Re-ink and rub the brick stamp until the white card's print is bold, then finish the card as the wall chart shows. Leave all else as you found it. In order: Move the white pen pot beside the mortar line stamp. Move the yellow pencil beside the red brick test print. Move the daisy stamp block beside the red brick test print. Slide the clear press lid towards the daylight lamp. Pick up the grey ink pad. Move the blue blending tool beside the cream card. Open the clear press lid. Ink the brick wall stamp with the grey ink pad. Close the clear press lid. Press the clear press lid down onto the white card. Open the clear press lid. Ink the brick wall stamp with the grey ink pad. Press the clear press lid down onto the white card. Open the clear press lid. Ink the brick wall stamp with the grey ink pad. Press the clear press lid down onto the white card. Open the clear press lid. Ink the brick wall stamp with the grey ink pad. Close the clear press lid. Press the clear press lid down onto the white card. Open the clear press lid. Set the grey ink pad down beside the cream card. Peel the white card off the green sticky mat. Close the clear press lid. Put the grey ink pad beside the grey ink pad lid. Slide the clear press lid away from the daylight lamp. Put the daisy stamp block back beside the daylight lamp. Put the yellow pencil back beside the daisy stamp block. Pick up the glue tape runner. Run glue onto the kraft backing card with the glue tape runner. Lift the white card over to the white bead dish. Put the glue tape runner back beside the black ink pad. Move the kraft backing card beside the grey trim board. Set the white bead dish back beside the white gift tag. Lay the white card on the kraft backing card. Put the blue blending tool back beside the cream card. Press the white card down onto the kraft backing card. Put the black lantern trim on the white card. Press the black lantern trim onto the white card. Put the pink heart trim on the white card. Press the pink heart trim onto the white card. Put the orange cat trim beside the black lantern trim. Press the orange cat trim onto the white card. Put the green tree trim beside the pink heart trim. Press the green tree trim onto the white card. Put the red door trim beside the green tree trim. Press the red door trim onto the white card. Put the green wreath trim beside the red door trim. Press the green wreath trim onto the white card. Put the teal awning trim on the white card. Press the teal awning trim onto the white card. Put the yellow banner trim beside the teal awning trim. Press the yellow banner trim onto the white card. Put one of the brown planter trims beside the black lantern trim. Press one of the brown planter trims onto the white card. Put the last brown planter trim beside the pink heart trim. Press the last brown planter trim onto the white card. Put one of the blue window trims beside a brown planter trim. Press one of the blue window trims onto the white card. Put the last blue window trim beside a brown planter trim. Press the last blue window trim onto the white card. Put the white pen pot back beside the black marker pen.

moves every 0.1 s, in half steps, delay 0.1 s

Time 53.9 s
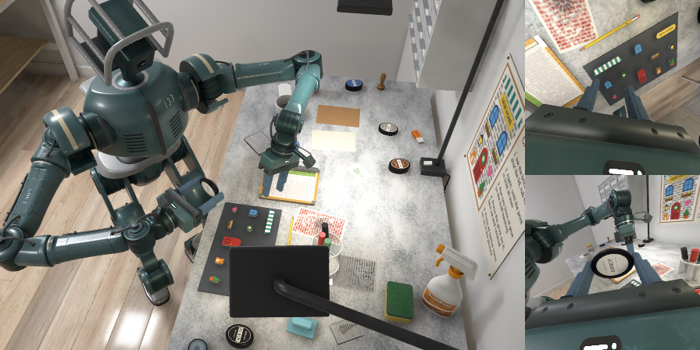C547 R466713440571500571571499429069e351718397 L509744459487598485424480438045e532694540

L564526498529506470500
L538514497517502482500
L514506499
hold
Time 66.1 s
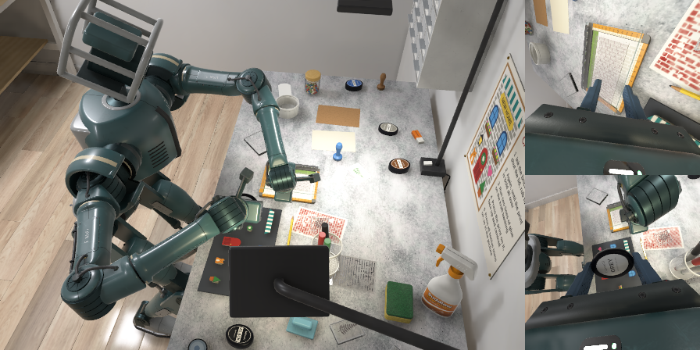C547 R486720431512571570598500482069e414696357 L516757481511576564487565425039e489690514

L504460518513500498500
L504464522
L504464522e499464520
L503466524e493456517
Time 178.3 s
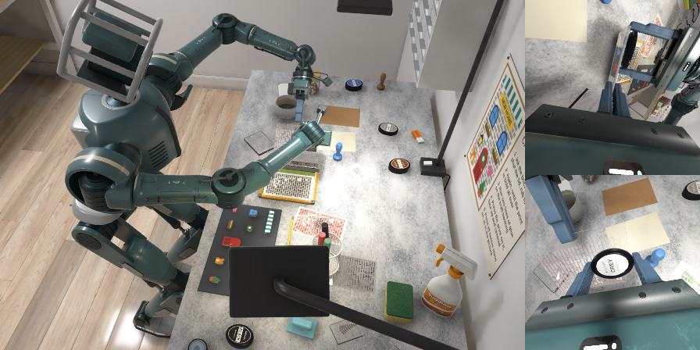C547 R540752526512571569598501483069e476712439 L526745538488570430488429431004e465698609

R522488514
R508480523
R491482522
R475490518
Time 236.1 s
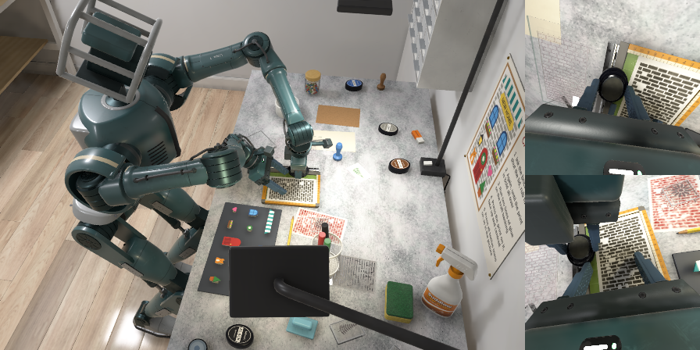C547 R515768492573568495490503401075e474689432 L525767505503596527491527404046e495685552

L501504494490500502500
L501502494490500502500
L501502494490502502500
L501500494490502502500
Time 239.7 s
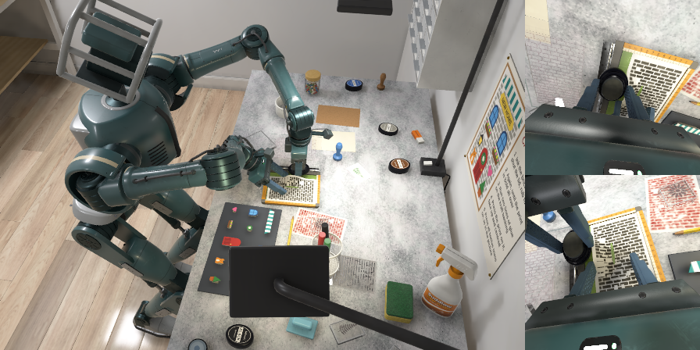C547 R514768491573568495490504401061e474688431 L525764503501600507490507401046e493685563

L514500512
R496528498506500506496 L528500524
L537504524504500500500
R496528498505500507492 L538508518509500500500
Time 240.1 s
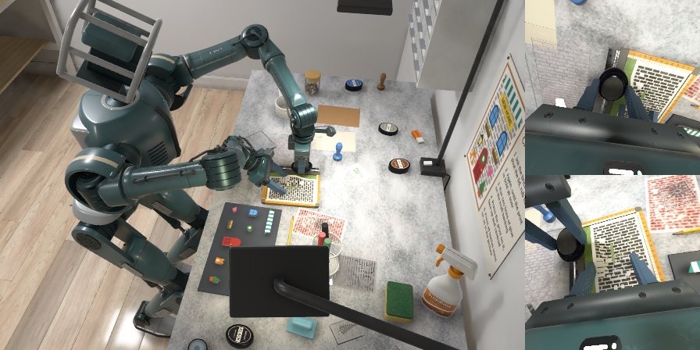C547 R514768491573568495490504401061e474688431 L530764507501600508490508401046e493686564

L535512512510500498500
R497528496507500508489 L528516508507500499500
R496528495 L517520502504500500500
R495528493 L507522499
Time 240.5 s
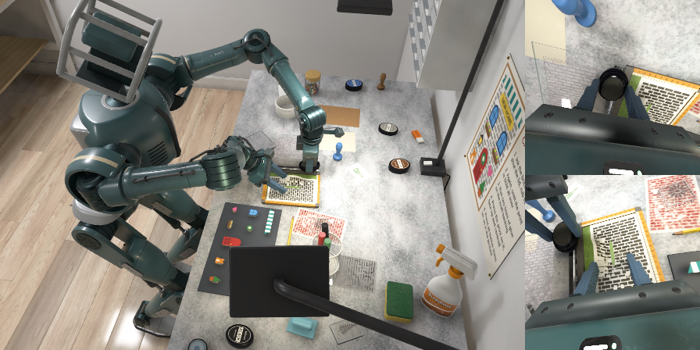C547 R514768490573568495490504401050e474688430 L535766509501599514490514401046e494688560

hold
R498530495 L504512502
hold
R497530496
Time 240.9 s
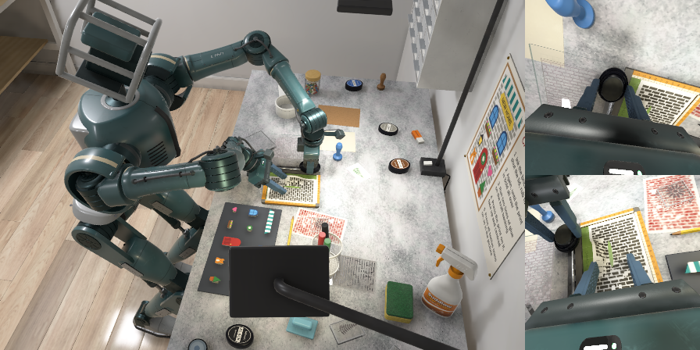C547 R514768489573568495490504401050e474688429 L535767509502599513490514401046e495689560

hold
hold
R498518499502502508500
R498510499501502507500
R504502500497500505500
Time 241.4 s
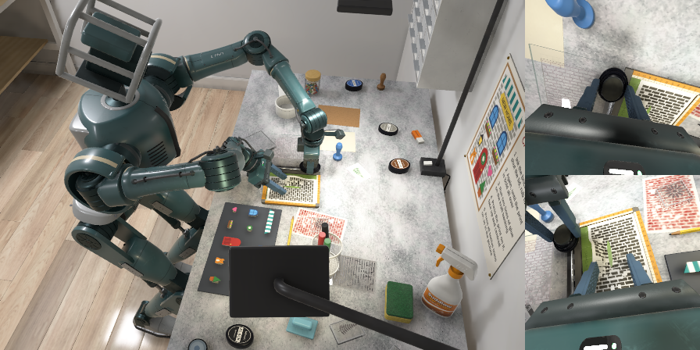C547 R514768489572569494489503401050e474688430 L535767509502599513490514401046e495689560

R510496498495500504490
R518494500 L501512503
R522498501499500502481
R523502503
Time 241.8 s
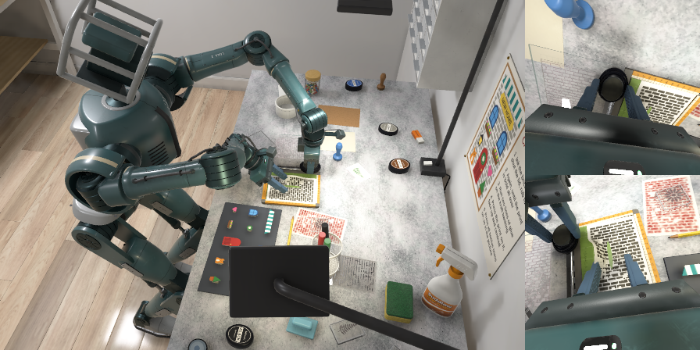C547 R516767490571571493489500401036e474687430 L535767509502599513490513401046e494688560

R528502503500500500487
R529502504
R526504502500500500495
R519506503
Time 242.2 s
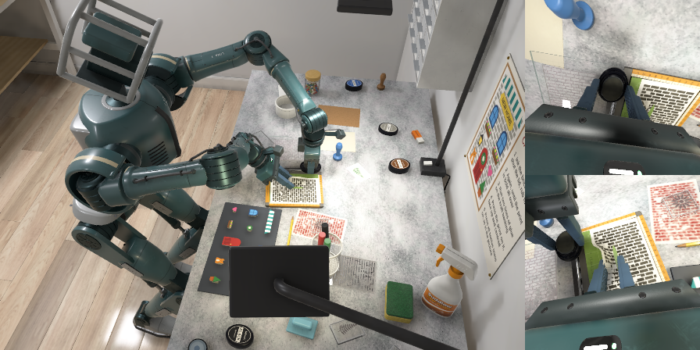C547 R521767490570571493490500401015e474688431 L535767508502599513490513401046e494688560

R511506501
hold
R503502499
hold
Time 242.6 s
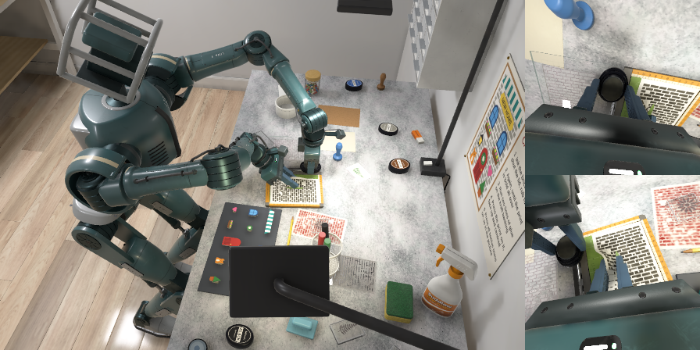C547 R523767491570571493490500401014e474689431 L535767508502599513490513401046e494688560

hold
hold
hold
R502504501
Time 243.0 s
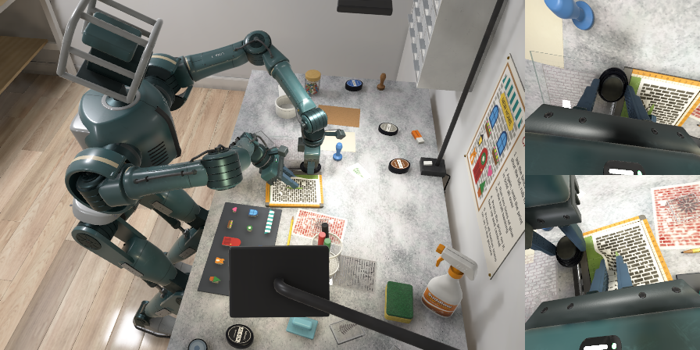C547 R523768491570571493490500401014e474689431 L535767508502599513490513401046e494688560

hold
hold
R501502498
hold
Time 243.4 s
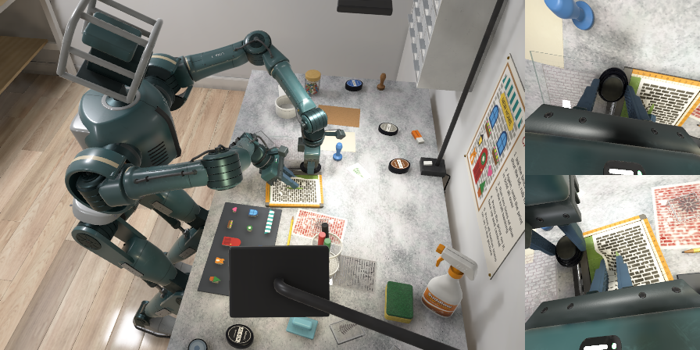C547 R523768491570571493490500401014e474689431 L535767508502599513490513401046e494688560

hold
hold
R500502500500502500486
hold
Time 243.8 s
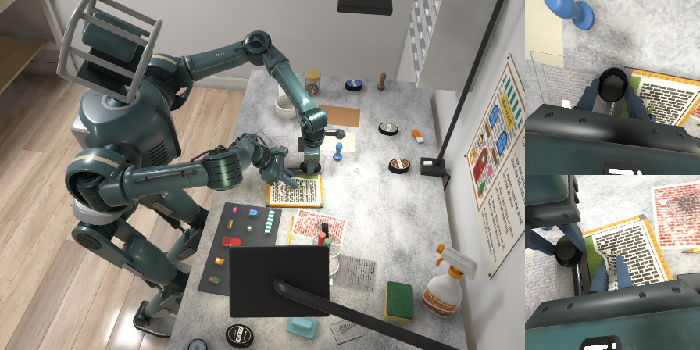C547 R523768491570571493490500401014e474689432 L535767508502599513490513401046e494688560

hold
hold
hold
R505502498500500500500
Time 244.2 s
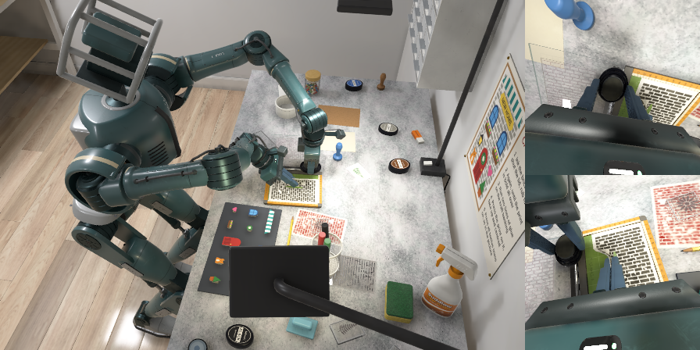C547 R523768491570571492489500401000e474689432 L536767509502599513490513401046e494688560

hold
hold
L499494506502500501500
L503474511
L507452517497500501500
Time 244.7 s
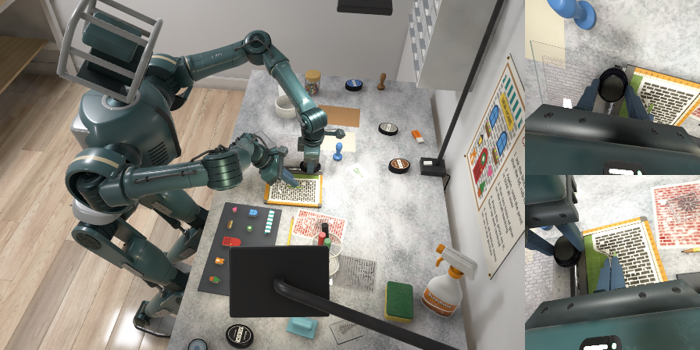C547 R523768491570571493490500401000e474689431 L536765510502599514490514402046e494687561

L507442526495500502500
L507438533493500501500
L506438535493500501500
L505448530493500501500e483478532
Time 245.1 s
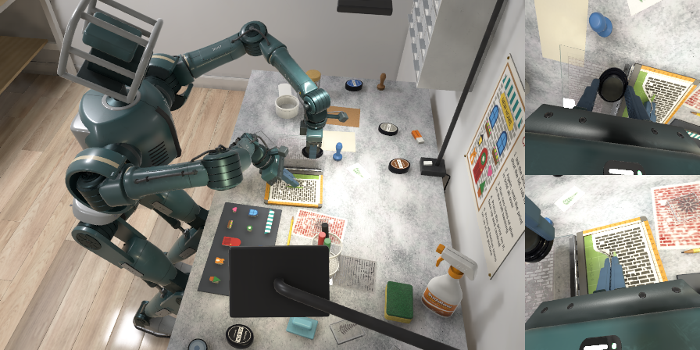C547 R523768491570571493490500401000e474689431 L537752516501600509490509401046e491683569

L504464522e487482520
L502482513
hold
hold
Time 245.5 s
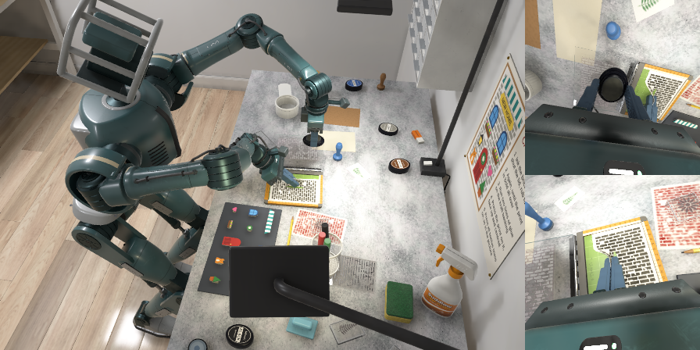C547 R523768491570571493490500401000e474689431 L537747519501600507490507401046e489680571

hold
R500504500493500501500
R499506502485500503500
R501506503478500504500e501508532
R501504503473500504500e504522531
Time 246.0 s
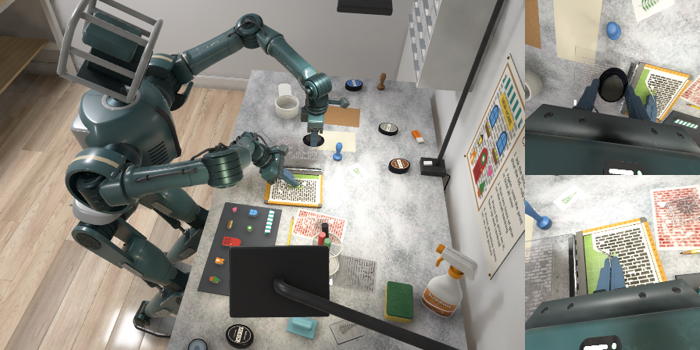C547 R523768491570570487490492401000e474689436 L537747519501600507490508401046e489680571

R501504503471500503500e505532530
R501502503471500503500e504532527
R501502503473500504500e503534529
R500502504473500504500e501532528
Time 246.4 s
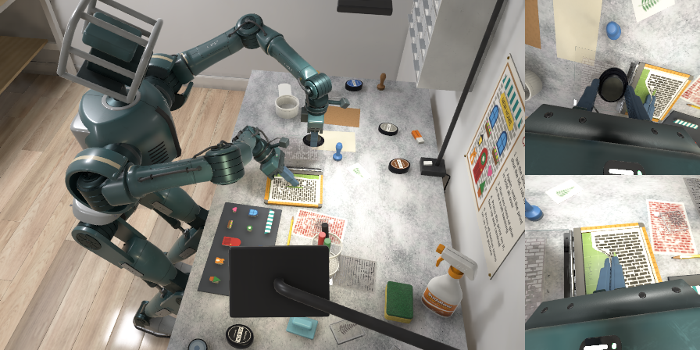C547 R523768491568568473490472405000e475695441 L537747519501600507490508401046e489680571

R500502504471500503500e500538530
R502502505473500504500e498534529
R501502503483500502500
R501502503495500502500
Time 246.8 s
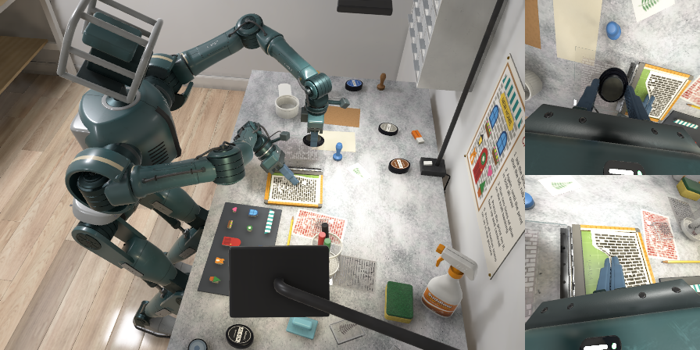C547 R524767492567562460490454412000e475701447 L537747519501600507490508401046e489681571

R500492500
R499478497
R499468493
R498462490
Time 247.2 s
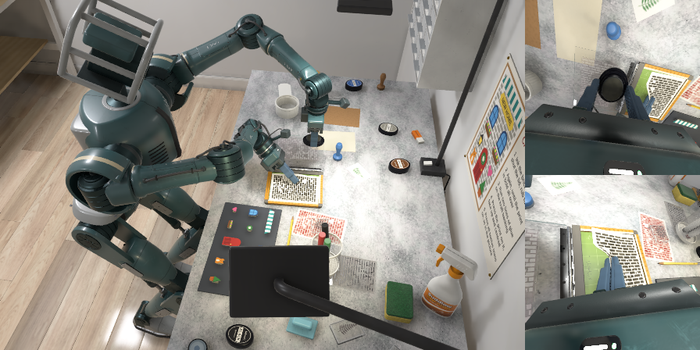C547 R523765491567562459490453412000e475699445 L538747519501600507490507401046e489680571

R499452486
R499440481
R498434478
R498436478e492450473
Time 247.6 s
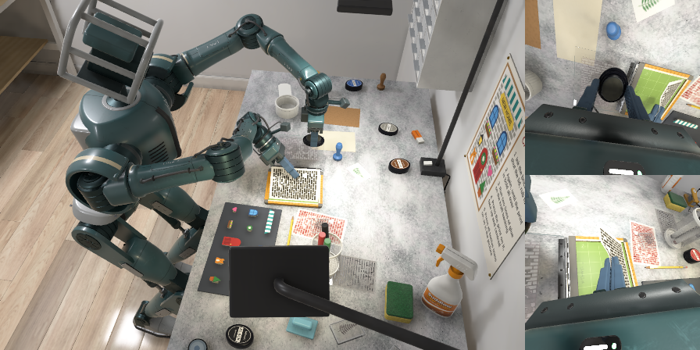C547 R523754488567562460491453412000e474691440 L538747519501600507490507401046e489680571

R499446481e491454479
R499458486
R499478493
hold
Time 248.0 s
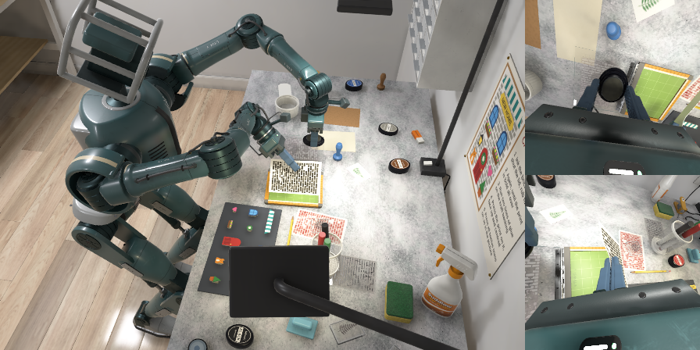C547 R523743485567562460491453412000e473684436 L538747519501600507490507401046e489680571

R500500500
hold
hold
hold
R497504485509500500500 L517504520497494501500
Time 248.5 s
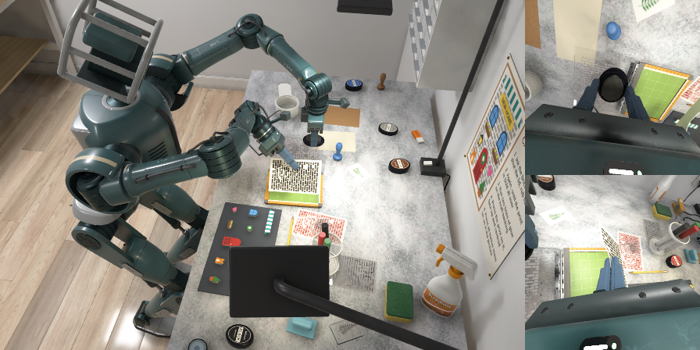C547 R523743484567562459490453412000e473684436 L538747519501600507490507401046e489680571

R493508467519500499500 L535512541496488500500
R493510453524500497500 L550518560496482500500
R493508453524498497500 L560520570496480500500
R492506460522500498500 L565522578494478499500
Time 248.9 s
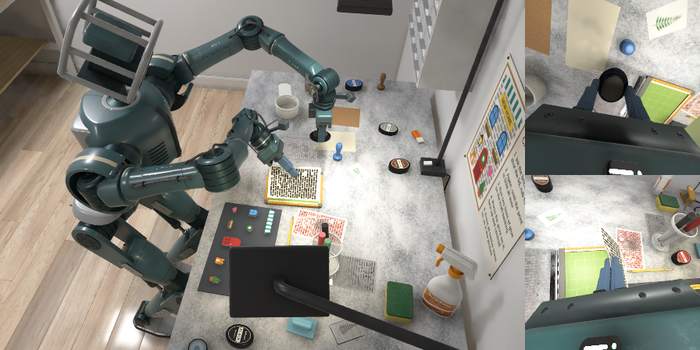C547 R521744476568567470490467406000e472684422 L547750530500600504501504400046e489685574

R494506469516500499500 L565526578494478499500
R498504483 L560536570494480499500
R499502493503500499500 L550548558496482498500
L532558537498490499500
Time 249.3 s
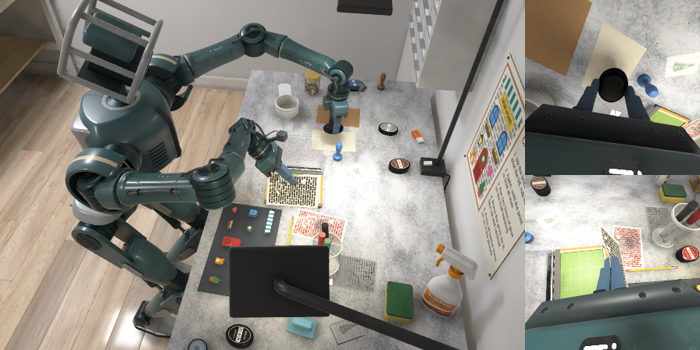C547 R521745472568568475490474404000e471685414 L559758545500600500516500401046e491692575

L513560514
L503550499
L498534499
L498524499
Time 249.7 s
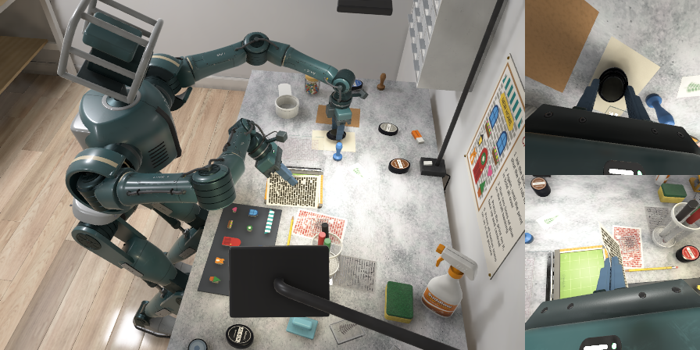C547 R521745472569568475490475404000e471685414 L561768547500600500517500401046e492698573

L500520500500498500524
hold
hold
L500496500
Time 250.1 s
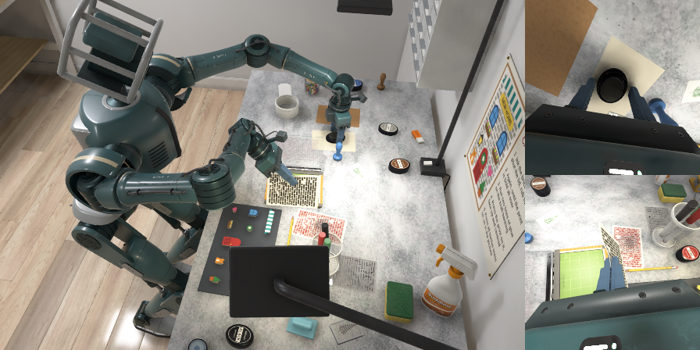C547 R521745472568568475490474404000e471685414 L561771547500600500518500402069e492699573

L500496500
L500496500
hold
hold
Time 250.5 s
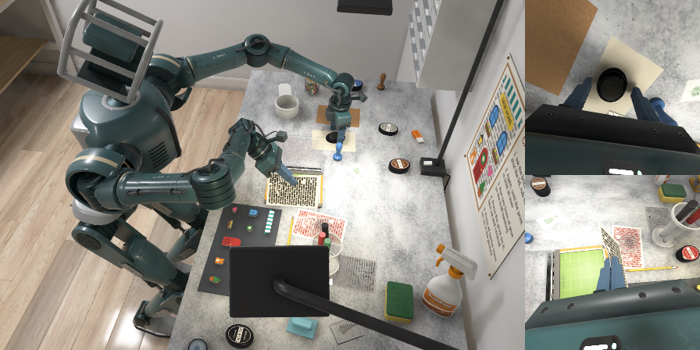C547 R521745472569568475490474404000e471685414 L561770547500600500518500402070e492699573

hold
hold
hold
R500498500 L497500501
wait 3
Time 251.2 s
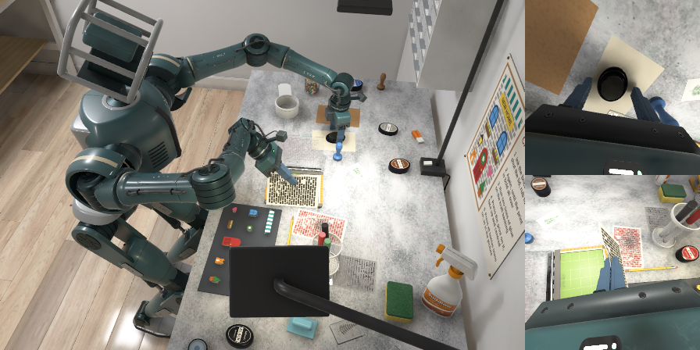C547 R521745472569568475490474404000e471685414 L560770547500600500518500402070e492699574

L500468500e498478499
L496440500500502500510
L471428491496508498500
L439442486493514501500
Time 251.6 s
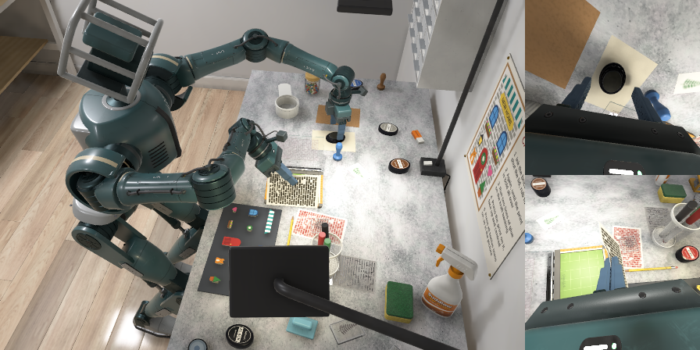C547 R521745472568568475490475404000e471685414 L558760547500600499516499401080e490692577

R499500502 L414468479491520500500
L399496476488524501500
L393510475488524501500
L401510477488522501500
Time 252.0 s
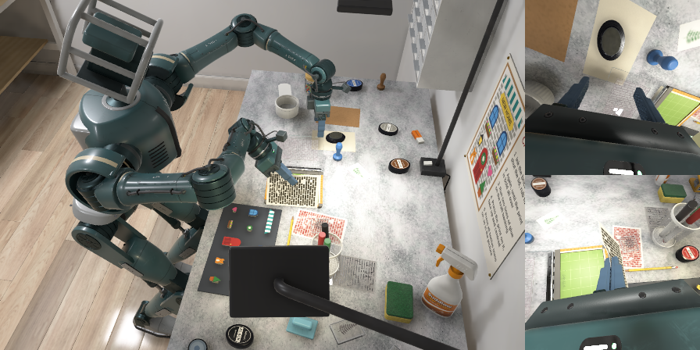C547 R521745472568568475490474404000e471685415 L539757542500600492500492400080e480689592

L421508478490518502500
L447506485495514502500
L471504491e490496510
hold
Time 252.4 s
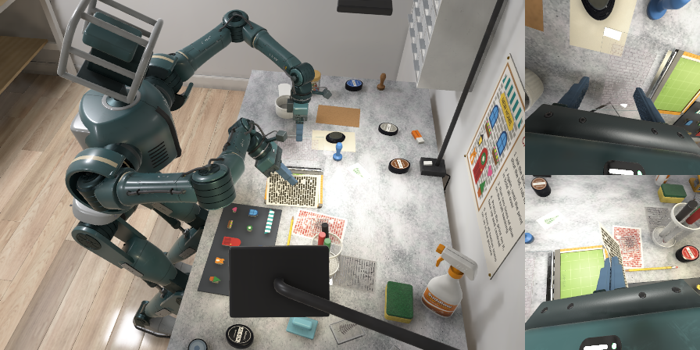C547 R521745472568568475490474404000e471685415 L526758538499599487490487401080e475690598

L498500499499500502500
L499502502
hold
hold
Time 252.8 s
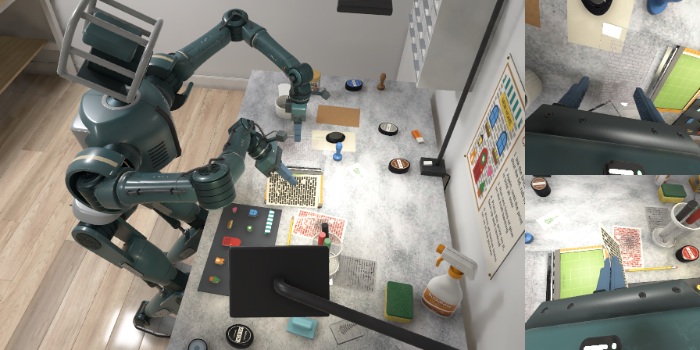C547 R521745472568568475490474404000e471685415 L526758539499599487490487401080e475690598

hold
R492484477497500501500 L502506510486500501460
R484468453493500501500 L503512520470500502500
R476454431490500502500 L504516527462500503500
R471448419487500502500 L502514526464500504500
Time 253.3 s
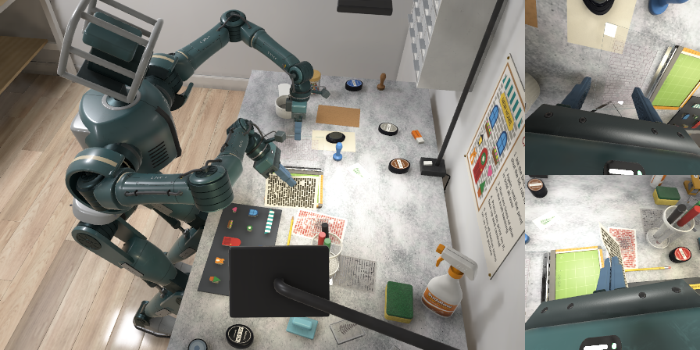C547 R518741466568568473490471405000e468681407 L526760541498596473490473404065e470695604

R469442409487500502500 L502518522469500504500
R469440409487500502500 L501522514476500503500
R469440409487500502500e435464431 L500528504486498501500
R470442412487500502500e431468434 L499528497
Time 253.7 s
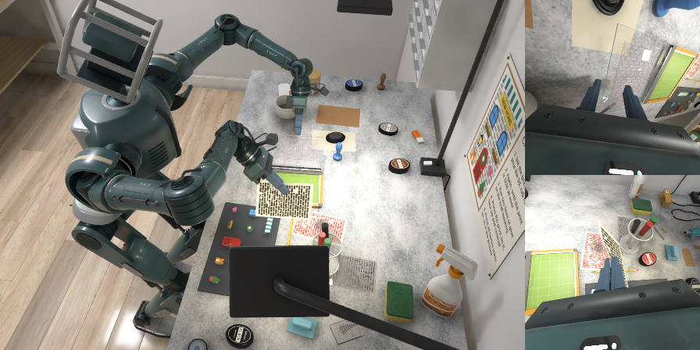C547 R512728447568566467491463408000e456673392 L527764545495589454491454412040e466700608

R470444416488500501500 L498520490
R471450421488500501500 L499508488
R478460439490500502500 L499500488
R486472459493502501500 L499500488
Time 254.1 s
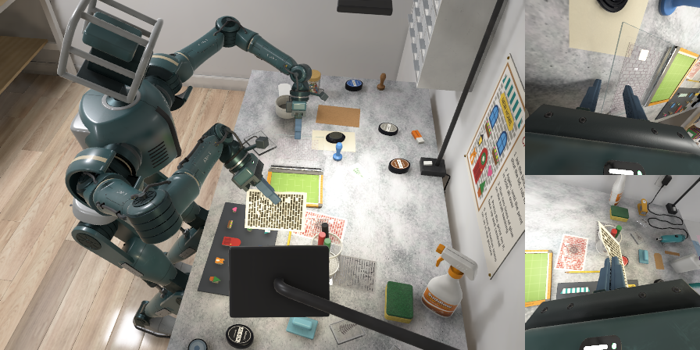C547 R506717429568563462492455411000e442670379 L526767543496588453492453412040e467701607

R493486478 L499500488
L498500490
L499492493497502501500
L498486495496502500500
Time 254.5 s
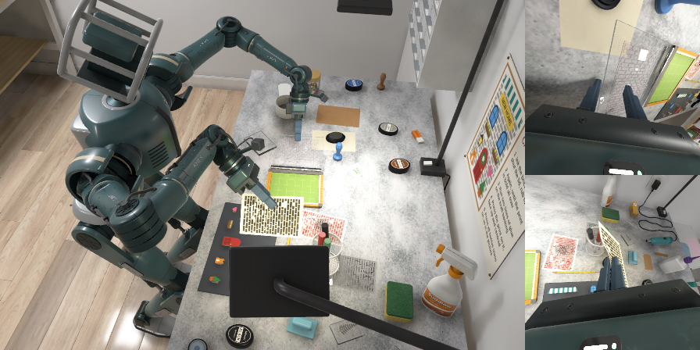C547 R505715425567562460491453412000e440670378 L526767541496588453492453412040e468700607

L500478496491500500500
L499472497487500502500
L499468497485500503500
L498464495481500501500
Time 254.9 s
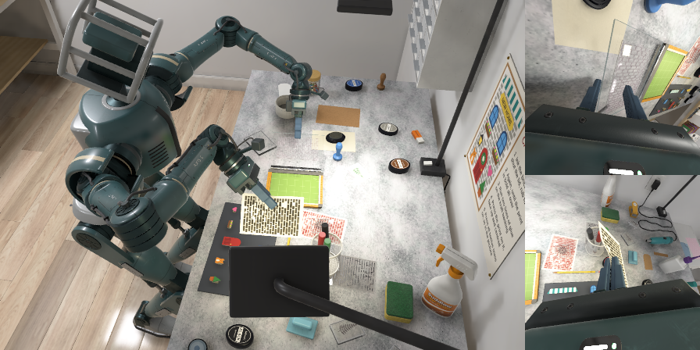C547 R505715425567562460491453412000e440670378 L526762540495585447491447416040e466701608

L498456490478500502500
L498452487478500502500
L498450483478500502500
L498450478480500503500e497492501
